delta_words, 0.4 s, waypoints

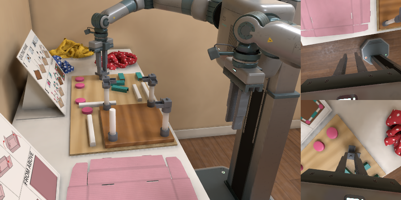R -229 583 1484, 0 100 0, 60 0 80, 27. L 247 419 723, 0 100 0, -20 0 98, 31. Base. Camera 640, 2 45 89, 100 -4 0

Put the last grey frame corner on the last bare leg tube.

R up 43 near 1 tipaway 0 close 27 L right 0 tipaway 0 B500500500
